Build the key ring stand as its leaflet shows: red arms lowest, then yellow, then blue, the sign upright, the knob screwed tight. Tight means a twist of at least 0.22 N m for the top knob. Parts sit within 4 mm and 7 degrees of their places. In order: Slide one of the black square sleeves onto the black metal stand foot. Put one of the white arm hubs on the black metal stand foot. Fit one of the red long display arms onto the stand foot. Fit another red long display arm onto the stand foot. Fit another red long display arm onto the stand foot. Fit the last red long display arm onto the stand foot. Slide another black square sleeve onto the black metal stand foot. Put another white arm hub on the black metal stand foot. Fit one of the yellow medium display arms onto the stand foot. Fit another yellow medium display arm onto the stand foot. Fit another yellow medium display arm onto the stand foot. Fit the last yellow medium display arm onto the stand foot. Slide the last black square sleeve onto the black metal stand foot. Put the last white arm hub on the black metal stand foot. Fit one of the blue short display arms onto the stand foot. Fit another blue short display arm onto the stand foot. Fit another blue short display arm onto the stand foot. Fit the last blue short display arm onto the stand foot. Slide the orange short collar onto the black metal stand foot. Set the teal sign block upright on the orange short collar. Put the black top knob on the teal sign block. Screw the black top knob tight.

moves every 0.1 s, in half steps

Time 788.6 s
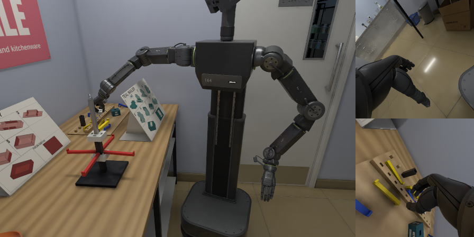C524 R376623563503594535400500509023t513521604i520557606m505557605r492534556l482533550e451543585 L610702466500600500539500592081t513510603i518411604m503410605r489410602l476412586e658594485

hold
hold
hold
hold
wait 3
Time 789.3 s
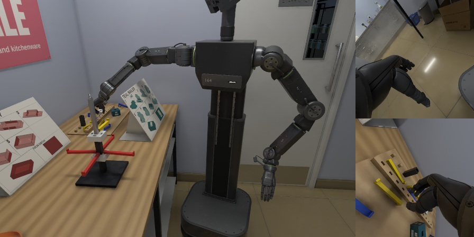C524 R376624563503594535400500509023t513521604i520557606m505557605r492534556l482533550e450543584 L610702466500600500539500592081t513510603i518411604m503410605r489410602l476412586e658594485

R501518498
R502538496500502500500
R501558494e464494451
R500568496e456490436
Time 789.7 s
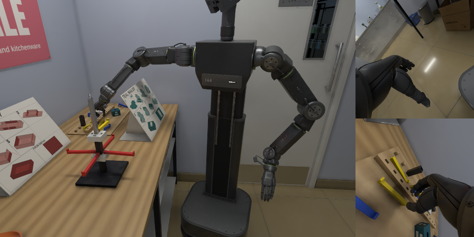C524 R376631563503594535400500510023t513521604i520557606m505557605r492534556l482533550e448543581 L610702466500600500539500592081t513510603i518411604m503410605r489410602l476412586e658594485

R502564496e456490431
R501552498
R503532499
hold
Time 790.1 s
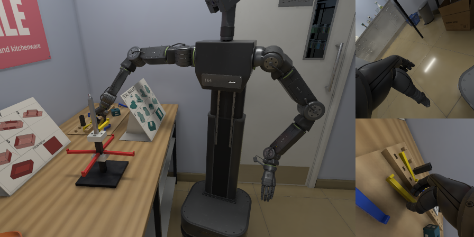C524 R376639562503594535400500510023t513521604i520557606m505557605r492534556l482533550e442542572 L610702466500600500539500592081t513510603i518411604m503410605r489410602l476412586e658594485

hold
hold
R503500499
hold
hold
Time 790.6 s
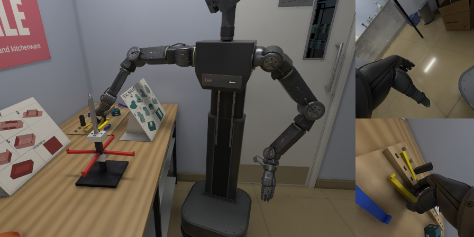C524 R376640562503594535400500510023t513521604i520557606m505557605r492534556l482533550e441542571 L610702466500600500539500592081t513510603i518411604m503410605r489410602l476412586e658594485

Rt500506500i498494500m499494500
R502498501t500508500i498493500m499491500
Ri498492500
hold
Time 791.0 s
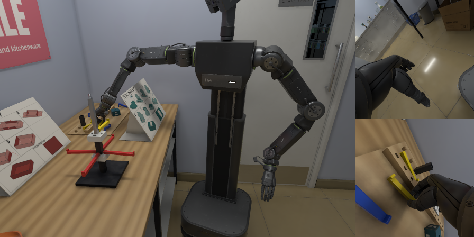C524 R376640562503594535400500510010t513527604i518550606m504550605r492534556l482533550e441542571 L610702466500600500539500592081t513510603i518411604m503410605r489410602l476412586e658594485

Rt500503500m499497500
Rt500505500i500496499m499496500
Rt500507499i500494498m499494499
Rt500509499i500493498
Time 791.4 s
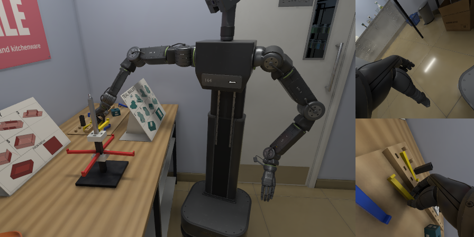C524 R376639562503594535400500510008t513527605i518548606m502548606r492534556l482533550e441542571 L610702466500600500539500592081t513510603i518411604m503410605r489410602l476412586e658594485

Rt501512497i500492497m501494497
Rt501514496m502495497
hold
hold
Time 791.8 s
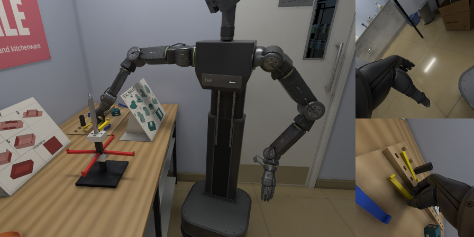C524 R376639563503594535400500510007t513528606i518548605m504548605r492534556l482533550e441542571 L610702466500600500539500592081t513510603i518411604m503410605r489410602l476412586e658594485

R503478499
R503456499500498500500e516484535
R502426492500490500500e529476554
R503406481499478502500
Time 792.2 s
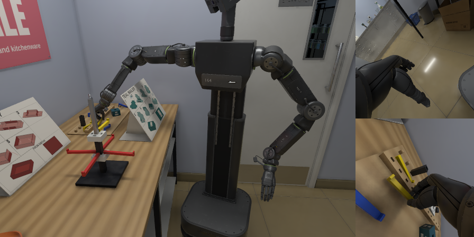C524 R376633562503594535400500507007t513528606i518548605m504548606r492534556l482533550e444540575 L610702466500600500539500592081t513510603i518411604m503410605r489410602l476412586e658594485

R505388462497464501500
R508378444496456503500
R511378423497450501500
R517382410499450502500
